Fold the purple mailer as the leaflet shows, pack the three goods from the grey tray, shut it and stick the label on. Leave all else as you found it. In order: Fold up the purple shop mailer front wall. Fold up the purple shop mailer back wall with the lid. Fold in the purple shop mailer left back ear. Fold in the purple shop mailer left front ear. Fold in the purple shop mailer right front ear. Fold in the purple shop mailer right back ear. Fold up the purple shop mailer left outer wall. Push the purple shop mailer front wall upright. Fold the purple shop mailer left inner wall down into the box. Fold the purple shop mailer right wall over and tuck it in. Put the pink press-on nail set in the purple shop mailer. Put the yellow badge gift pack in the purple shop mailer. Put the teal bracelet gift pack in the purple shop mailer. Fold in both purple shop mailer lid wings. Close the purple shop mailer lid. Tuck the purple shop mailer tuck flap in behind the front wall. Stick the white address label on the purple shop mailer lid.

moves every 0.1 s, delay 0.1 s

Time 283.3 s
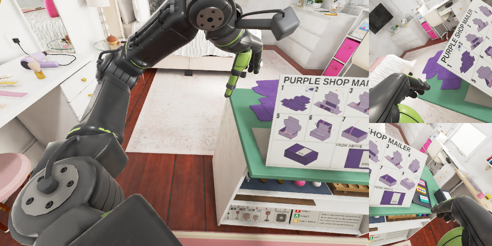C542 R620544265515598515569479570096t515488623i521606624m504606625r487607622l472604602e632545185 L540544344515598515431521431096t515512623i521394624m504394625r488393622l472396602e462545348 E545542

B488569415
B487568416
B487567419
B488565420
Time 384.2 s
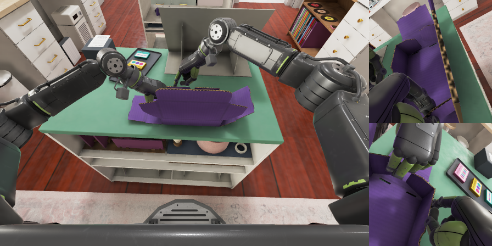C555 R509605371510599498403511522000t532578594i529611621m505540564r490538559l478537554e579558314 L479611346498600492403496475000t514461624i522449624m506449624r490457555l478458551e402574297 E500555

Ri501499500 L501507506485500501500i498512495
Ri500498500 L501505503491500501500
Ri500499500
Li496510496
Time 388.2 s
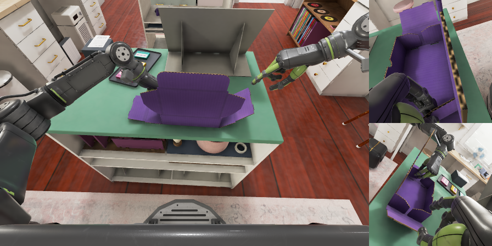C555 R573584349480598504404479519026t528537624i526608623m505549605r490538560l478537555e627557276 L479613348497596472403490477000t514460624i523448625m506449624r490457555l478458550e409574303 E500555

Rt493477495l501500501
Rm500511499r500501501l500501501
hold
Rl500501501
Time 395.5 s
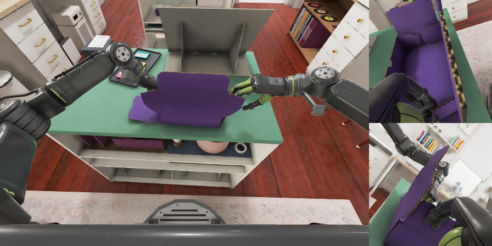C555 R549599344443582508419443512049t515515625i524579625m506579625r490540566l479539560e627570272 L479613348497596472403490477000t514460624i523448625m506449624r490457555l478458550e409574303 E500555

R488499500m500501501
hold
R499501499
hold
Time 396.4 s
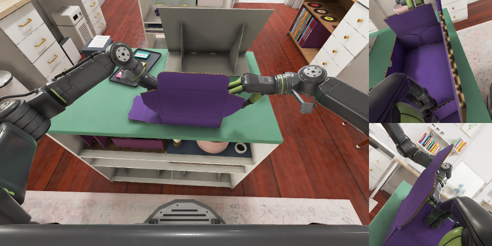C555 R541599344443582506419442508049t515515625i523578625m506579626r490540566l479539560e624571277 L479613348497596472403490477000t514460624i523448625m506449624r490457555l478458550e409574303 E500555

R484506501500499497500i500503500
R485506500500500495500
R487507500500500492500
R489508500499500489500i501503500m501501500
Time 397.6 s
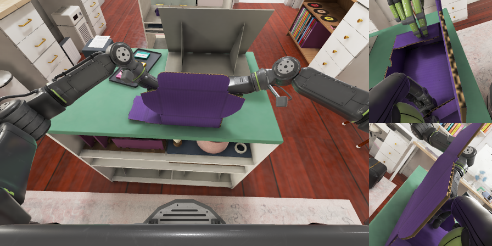C555 R531605345462593503408462507051t515514624i524580625m507580625r490540566l479539560e618567287 L479613348497596472403490477000t514460624i523448625m506449624r490457555l478458550e409574303 E500555

R497507501499500486500i500495500m500495500
R498508501499500485500i500495500m500495500
R500508500499500487500i500495500m500495500
R502509499499500489500m500495500
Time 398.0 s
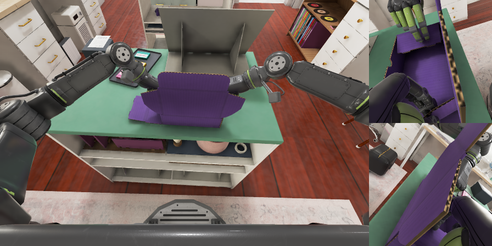C555 R531608346480598501402480507045t515514624i524573625m507576625r490540566l479539560e616564291 L479613348497596472403490477000t514460624i523448625m506449624r490457555l478458550e409574303 E500555

R502510499500500490500t500507500m500497499r500500499
R502512499500500492500t500508500i499497499m500497499r500500498l500500499
R502511500500500494500t500508500i499496499m500496499l500500498 Lt504462477m499519488
R501510500t500505500i499496500m500497500r500500498l500500498
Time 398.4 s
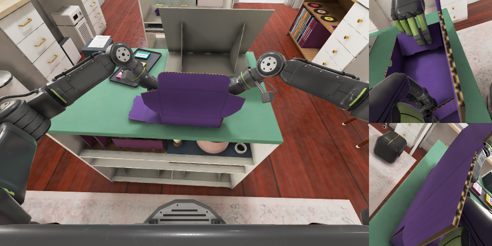C555 R532612345493600501401493507036t515520624i524570625m506572625r490540565l479539559e614562294 L479613348497596472403490477000t514460624i523448625m506449624r490457555l478458550e409574303 E500555

R500509500t500504500i500496500m500497500e499497502
R500508499t500504499i500496500m500497500
R500506499t500505499i500496500m500497500r500500499l500500499
Rt500506499i500496500m500496500
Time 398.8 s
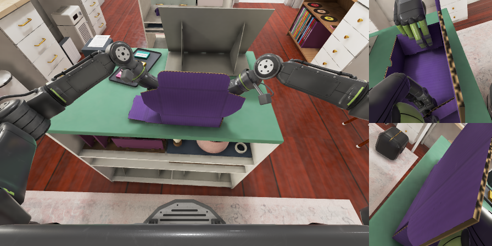C555 R532614346495600501400495507029t515523624i524567625m506568625r490540564l479539558e613560295 L479613348497596472403490477000t514460624i523448625m505449624r490457555l478458550e409574303 E500555

Rt500507499m500497499r500501498l500500498
Rt501509499i500496499m500496499r500500497l501501498
Rt501510498i499495499m500496499l501501498
Rt500507499i499497500m500498500r500500497l501501498
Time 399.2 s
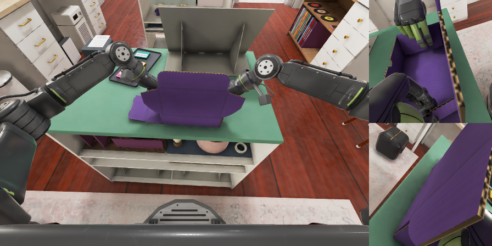C555 R532614346495600501400495507024t515525624i524564625m507565624r490541561l479540556e613561295 L479613348497596472403490477000t514460624i523448625m505449624r490457555l478458550e409574303 E500555

Rt500504500i500499500m500500501l500500498
R499502499t501513497i500495498m499497499r499501499
R501502499t501514496i499494498m499496498
R502501499t502517496i499492498m500493498l500500501
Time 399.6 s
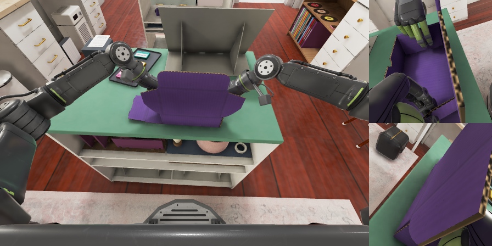C555 R533614346495600501400495507021t515527624i524563624m506563624r490541559l479540553e613561295 L479613348497596472403490477000t514460624i523448625m505449624r490457555l478458550e409574303 E500555

R501499499500500502500t502516496i499492498m500494498r500500501
R502498499500500503500t502516496i499491498m500494498
R502497499500500503500t502517495i499489497m499492497
R503497499500500503500t502519495i498488497m500491497
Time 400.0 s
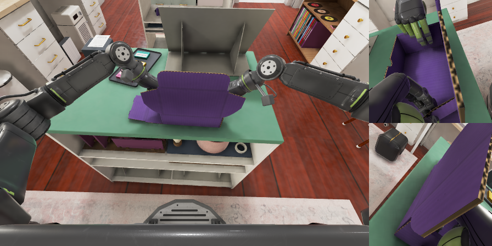C555 R534614345493600501401493507018t515529623i524562625m506562624r490542560l478540554e614561293 L479613348497596472403490477000t514460624i523448625m505449624r490457555l478458550e409574302 E500555

R503497499500500504500t502520494i498487496m500490497
R503497499500500505500t502522493i498486495m500490496
R503497500500500504500t502523492i498484495m499488495
R502498500t502524491i498484494m499487494r500500499l501500499
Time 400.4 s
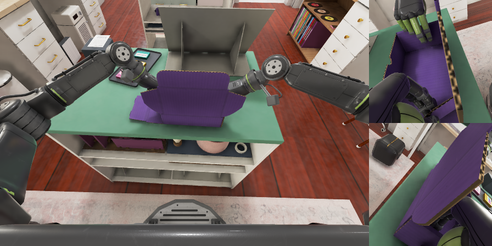C555 R535612345487599501401487507017t516530624i524562626m507562625r490541560l478540554e616562291 L479613348497596472403490477000t515460624i523448625m505449624r490457555l478458551e409574302 E500555

R501499499t502525491i497484494
R501499499t502526490i497483494m499487494
Rt502527490m499486494
Rt502528489i497482493m499486493
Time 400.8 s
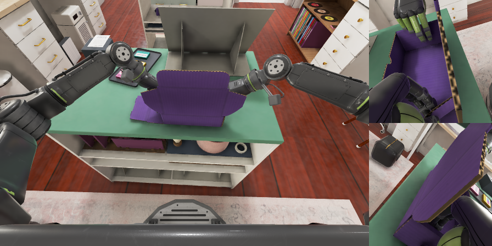C555 R535612345487599501401487507016t516530624i524561626m507561625r490542559l479540554e616562291 L480613348497596471403490477000t515460624i523447625m505449624r490457555l478458551e409574302 E500555

Rt502529489m499485493
Rt502530487i496481492r500501499l500501499
hold
Rt503532486i496480492m498484492
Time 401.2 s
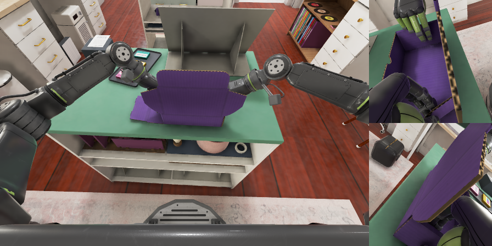C555 R535612345487599501401487507014t516531624i524560626m507560625r490542558l479541553e616562291 L480613348497596471403490477000t515460624i523447625m505449624r490457555l478458551e409574302 E500555

R500501499t503532486i497481492r500500499l500500499
R499502499t502527489i498484493m499488493r500500499
R499504500t502523492i499487495m501491495r500500498l500500499
R499505500t502518494i499490496m501494497
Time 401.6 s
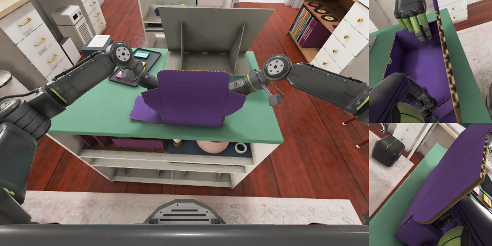C555 R535612345487599501401487507012t515531624i523558625m505558624r490543557l478541552e616562291 L479613348497596471403490477000t515460624i523447625m505449624r490457555l478458551e409574302 E500555

R499505499t501516495i499492497m500496498
R499504499t501513496i498493497m499497498
R499504499t500512497i498494498m500497499
hold
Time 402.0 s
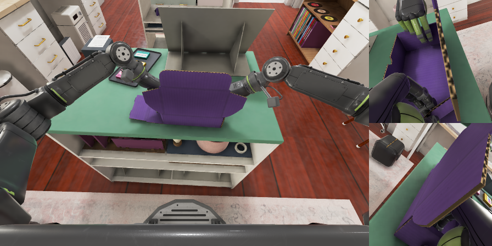C555 R535614345486599501401486507013t515530624i523558625m506558624r490543556l478541551e616563291 L479613348497596471403490477000t515460623i523447625m505449624r490457555l478458551e409574303 E500555

R500505499t501517495i499492497m500495498
Rt501519494i499491497
Rt501518494
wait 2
R499503499500501498500t500509498i499495499m500497499
R499501499499501495500t500499500i500499500m500499500
R498500499499501493500t500498500i500502500m500502500
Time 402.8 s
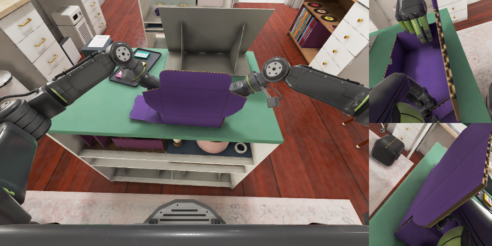C555 R535614345488599502401488507013t515530624i524558625m506558624r490543556l478541551e616563291 L479613348497596471403490477000t515460623i523447625m505449624r490457555l478458551e409574303 E500555

R497498499499500493500t500498500i500502500m500503500
R498497499500500495500m500502500
R499498500500500497500
Ri500499499
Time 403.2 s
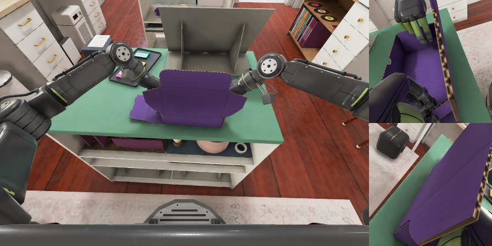C555 R535613345497600500400497508020t515527624i524562626m506562624r490543556l478541551e614560293 L479613348497596471403490477000t515460623i523447625m505449624r490457555l478458551e409574302 E500555

hold
Rt500501499m500499499
hold
Ri499498499
Rt500502500
Rt500501501i499499500m500501501r500497510l501498508
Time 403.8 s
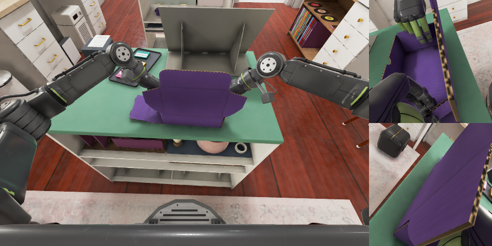C555 R535613345498600500400498508020t515527624i524562625m507562624r490543556l478541551e614560294 L479613348497596471403490477000t515460623i523447625m505449624r490457555l478458551e409574302 E500555

R501500499t500506499i499497499m500499500r500497509
Rt501511498i499495499m499496499r500499504l501499503 Lt503463478i497514494m499518489
Rt500509497r500500497l501500498
Rt500505499i500496499r500500497
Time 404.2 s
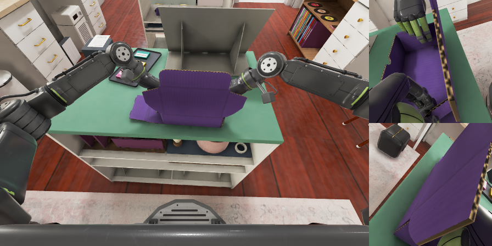C555 R535613345498600500400498508016t515530624i523561625m506561624r490540563l479539557e614560294 L479613348497596471403490477000t515460623i522447625m506449625r490457555l478458551e409574302 E500555

Rt500502500m500499500r500500497l500500498 Li498516493m499519489
Rt501512497i499493498m500494498r500501498l500501498
R500501499t503527490i498486495m500487494 Li499518491
R501501499t505539480i497480491m499482490r500501498 Li501520490m499518489
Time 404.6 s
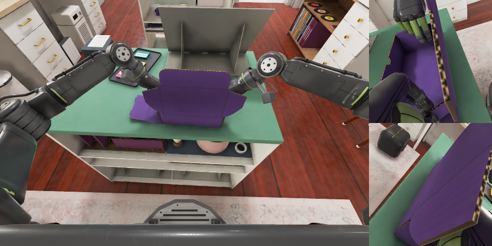C555 R535613345498600500400498508014t515530624i523559625m506560624r490541560l479540554e614560294 L479613348497596471403490477000t514460623i517448625m505449625r490457555l478458551e409574302 E500555

R502500499500500502500t505539480l500501498
R502499499501500504500t505538480i496481492m499483491r500501498 Lt501462478i498513494
R502499499501500505500i496485494m501487494r499501498
R502498499500501505500l500501499 Li497511495m498519488
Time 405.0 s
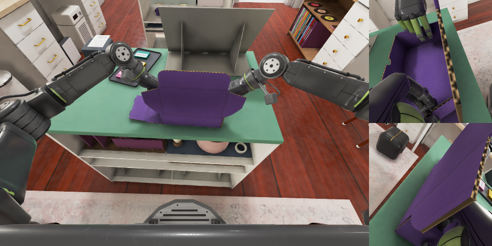C555 R536612345493600501400493507003t516536622i522555624m507555622r490542557l478541552e615561292 L479613348497596472403490476000t515460624i525448625m506449625r490457555l478458551e409574302 E500555

R502499500500501505500t504534482i498483492m498486492
R502499500500500505500
R501499499500500505500
R501499499500500504500t502531484i495485493m496487493 Li497513494
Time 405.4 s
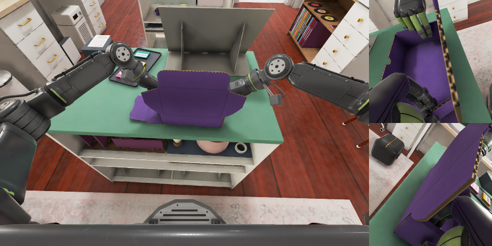C555 R536612345487599501401487508003t517536622i526554624m509554623r489543556l478542551e617562290 L479613348497596472403490476000t516460624i524447625m506449625r490457555l478458551e409574302 E500555

R500499499t500529486i494487494m496489494l500500499
Rt500526487i494488494m498489494
Rt501526488
Ri498486494
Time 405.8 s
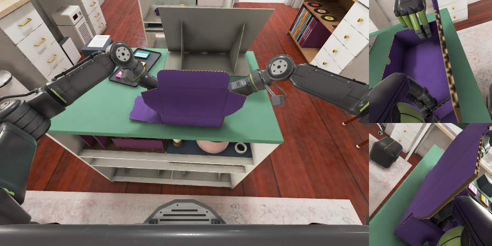C555 R536611345485599501401485508003t516536622i522555624m506555623r489543556l478542551e617563289 L479613348497596472403490476000t516460624i524448625m506449625r490457555l478458551e409574302 E500555

Rt502528487
hold
R500501499t501515495i498493497m500494497
R500503499500500499500t499500500i498500500m500499500
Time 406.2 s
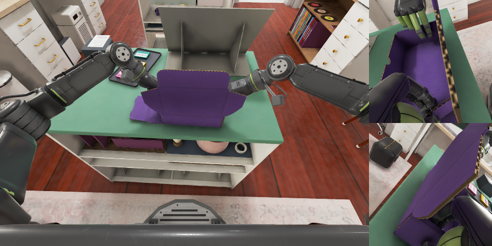C555 R536611345485599501401485508003t516536622i525555624m506555623r489543556l478542551e617563289 L479613348497596472403490476000t516460624i524448625m506449625r490457555l478458551e409574302 E500555

R500505499500500498500t500499500i499500500m500501500
R500505499m499500500
R500505499t500501499m500499499
R500505499i499499499
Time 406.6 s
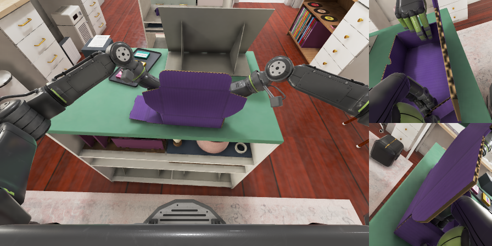C555 R536613345486599501401486508007t516534623i524556625m506557624r489543556l478542551e617563290 L479613348497596472403490476000t516460624i524447625m506449625r490457555l478458551e409574302 E500555

R500505499t499501501i500499500m500501501r501498510l501497509
R500505499t500508499i499496499m500498500r501498508l501497507
R500506499t501517495i499492497m499494498r500499504l501499503
Rt502519493i498490496m499492496r500501498l501501498
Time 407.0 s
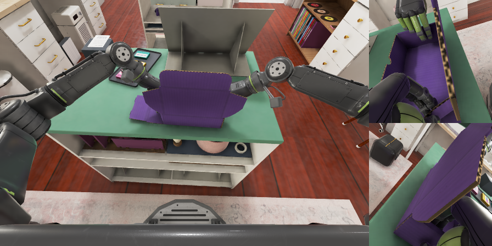C555 R536613345486599502401486508006t516535623i523556625m506557624r490540561l478539557e617564290 L479613348497596472403490476000t516460624i524447625m506449625r490457555l478458551e409574303 E500555

Rt501512496i499494498m500495498
Rt500508498i499497499m500498499r500501498l501501498
Rt500505499i500498500m501500500r500501498l500500498
R500505499499500499500t499502500i500499500m500501501l500500498 Lt499479491i498507497m499510494
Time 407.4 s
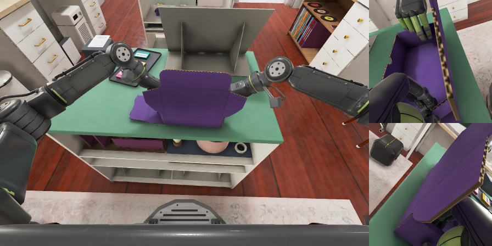C555 R536613345486599502401486507006t516535624i523556625m506556624r490543558l479541554e617564290 L479613348497596472403490476000t516460624i524447625m506449625r490457555l478458551e409574303 E500555

R500504498499500497500t499501500i500500499m500502501l500500499e499495502 Lt499500500i500501500m500501500
R499503498499501495500t499500500i500500499r500499501e498491504 Lt500502500i500498500m500498500
R499501498499501494500r500498503l500500502 Lt500504500i500496500m500495500
R499501498499500494500t500499500i500500501m500501500r500498504 Lt499509500i501489500m500487500r500501502l500501501
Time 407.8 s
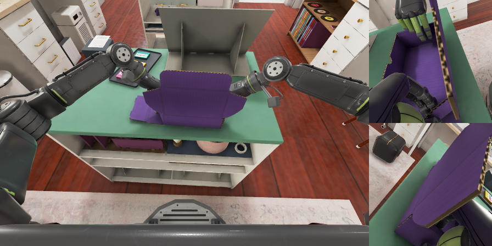C555 R536614345491600502401491508008t515534624i524557625m506558625r490542558l479540553e616562291 L479614348496596471403489477001t516463624i524446625m506448625r490457555l478458551e409574302 E500555

R498501498499499493500t500501500i500499501m500499500l500499503 Lt499513500i501485500m500484501r500502507l501503504
R499501498499500494500t500499500r500500503 L501496499500501500500t499509500i500489500m500489501r500502506l500502505
Rt500501500l501500502 L502489499499503500500t500504500i499496500l500501507
R500501499r500500503l501500502 L503483499498504500500r500500505l500501505
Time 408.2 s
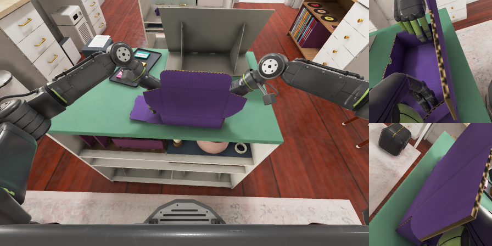C555 R537613345500600500400500508009t515533624i524557626m506558625r490541561l478539556e615560293 L480613348496596471403489478027t515474624i525432625m507433625r490459561l478460555e409574302 E500555

Rt500501500 L504481498498503500500t500499500l501501503
L503479498499502500500r500500502l501500501
L501475499499502500500r500500501
L500472499
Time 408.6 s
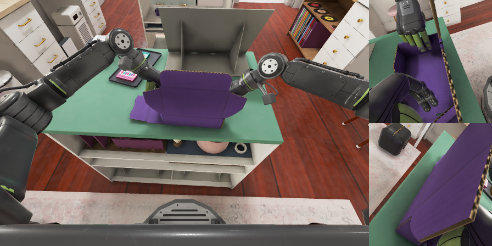C555 R536613345500600500400500508009t515534624i524557626m506558625r491541563l479539558e614559293 L481604347495595469402489482026t515474624i524433625m507433625r490460565l479461559e411570305 E500555

L500470499
L500476498
Rl500500501 L500489499
hold
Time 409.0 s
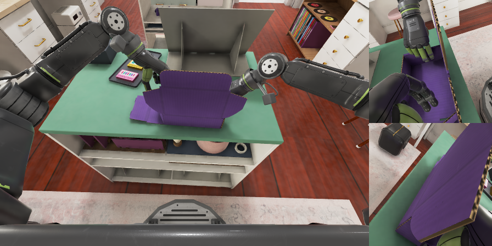C555 R536613345500600501400500508009t515534624i524557626m506558625r491541563l479539558e614559293 L481592347494595469402489483026t515474624i524433625m507433625r490460566l479461559e412565307 E500555

hold
Rr500500502
Rt501506498i499495498m500497498 L495501500503502498500
Rt502515495i498491497m500493497r499500500l500500498 L487501502507505495500
Rt503524490i497487494m499488494r499500497 L480501503509507492500
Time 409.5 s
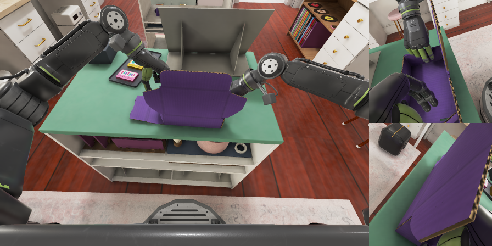C555 R536613345500600501400500508007t515535624i524556626m506557625r491541563l479539559e614559293 L479592347496596472402491485026t515474624i524433625m507433625r490460566l479461559e410566305 E500555

Rt503525489i497486494m499488494l501500497 L478501503510508490500
Rt503526489m499489495r500500497 L479501503510508490500
Rt503525489r500501497l501501498 L479501504510508491500e484503488
Rl500501498 L479502504510508491500e485502488
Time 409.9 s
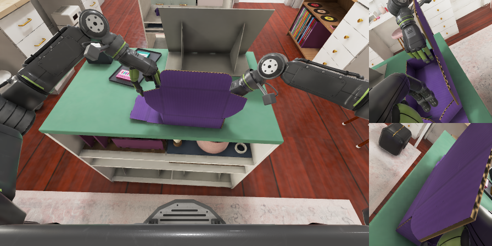C555 R537614344500600500400500508004t515536623i523555625m506555624r490541560l479539556e615560293 L472593349505599485400505495026t515474624i524433625m507433625r490460566l479461559e404569301 E500555

Rr500501497l500500498 L479502504510507491500
Rl500500498 L483501503508506493500
L492501500504503496500
hold
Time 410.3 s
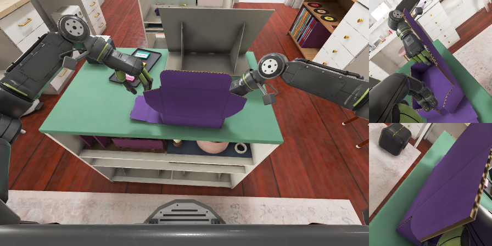C555 R537614345500600500400500508004t515536623i523555625m505555624r490542557l478540553e615560293 L464593352517599498402517507026t515474624i524433625m507433625r490460566l479461559e398570296 E500555

Rr500501499l500501499
L500501500
hold
L500501499
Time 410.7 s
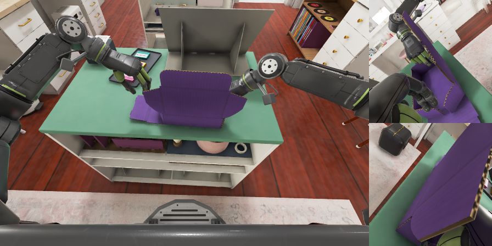C555 R536614345500600500400500508004t515536623i523555625m505555624r490542556l478541552e614560293 L463593352518598499402518508026t515474624i524433625m507433625r490460566l479461559e398571295 E500555

Lt500501501i500498501
Lt500509502i500489502m500494501r500500504l500501502
Lt500523502i499477502m499481502r499499525l501502515
Lt500532499i498468499m498471501r496474550l499491538
Lt500529497i497476498m498470499r496448551l493458546
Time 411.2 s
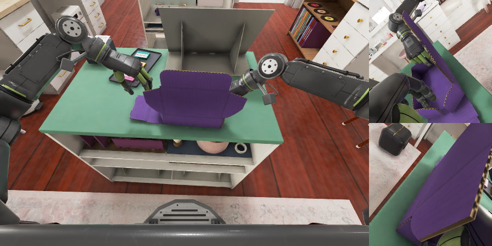C555 R536614345500600500400500508004t515536623i523555625m505555624r490542556l478541552e614560293 L463593352518598499402518508056t515488627i524415628m506420627r490461582l480463569e398571295 E500555

Rt502525490l500501499 Li498485497m498479498r498437529l491438528
Lt500508498m499489498r501463507l494449506
Lr501482498l499474494
Lr500492498l501491496
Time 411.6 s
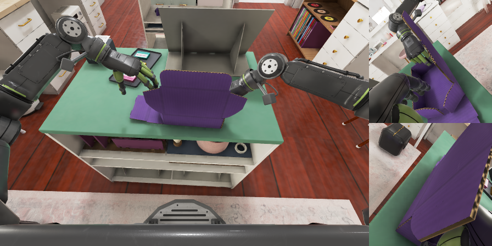C555 R536613345500600500400500508004t515536624i523555625m505555624r490543556l478542551e614560293 L463593352518598499402518508096t515511623i521395624m504394625r487400623l471403606e398571295 E500555

L500505500500500503500t500489501i500515501m500512500r500508499l501507503
L500513500500500507500r500510499l501506503
L500520500501501508500t500486501i500513500m500512500r500511500l500508504
L500523499t500489500m500511500r500510500l500507502
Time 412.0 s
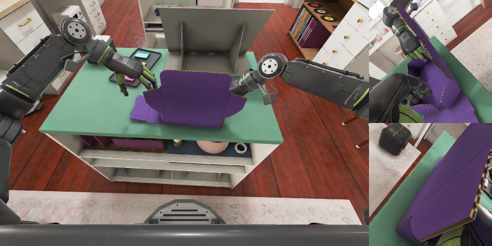C555 R536613345500600500400500508004t515537624i523555625m505555624r490543556l478542551e614560293 L463597352511599499401511508080t515502624i521409626m504405625r488406622l472405607e398571296 E500555

L501523499500500501500t500495500i500505500m500505500r500505500l500504501
L500524499t500495500i500503500m500505500r500504500l500503501
L501524499t500496500i500503500m500501500r500502500
L501524499t500487500i500506500m500503500
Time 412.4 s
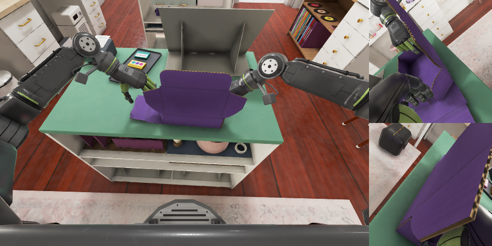C555 R536613345500600500400500508004t515536624i523555625m505555624r490543556l478542551e614560293 L463607352509600499401509508065t515493625i521414625m504412625r487412622l472411609e399574295 E500555

L504518499t500496500i500503500
L510509499t500502500i500499500
L514503498t500506500
L516501497
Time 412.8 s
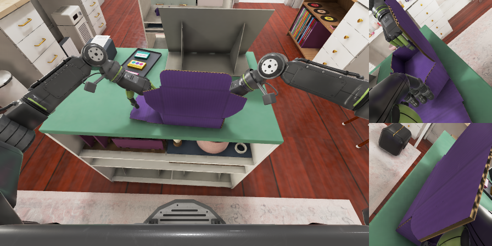C555 R536613345500600500400500508004t515536624i523555625m505555624r490543556l478542551e615560293 L466613352509600499401509508059t515489625i521416625m504414625r488414622l472411609e401578295 E500555

L516501497i500498500
L515502497
L516502497i500497500e505497506
L516502498
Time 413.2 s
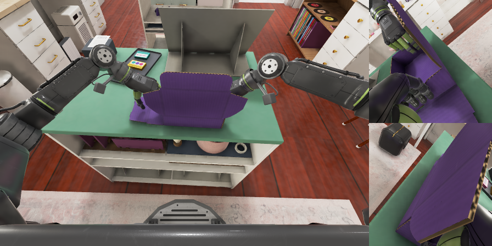C555 R536613345500600500400500508004t515536624i523555625m505555625r490543556l478542551e614559293 L473613351509600499401509508062t515491625i521416625m504414625r488414622l472411609e403579296 E500555

L515501498
L515501498
L509494499
L496481500
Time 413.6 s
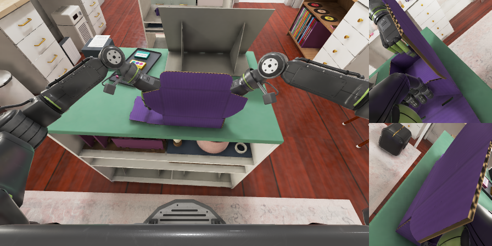C555 R536613345500600500400500508004t514536624i523555625m505555625r490543556l478542551e614559293 L479613351509600499401509509062t515491625i521414625m504414625r488414622l472412609e406578299 E500555

Rt502525489m500489494 L487472501
L484470501500500499500l500499499
L484470501500500497500i500501500
L482471501500500496500i500501500l500501500
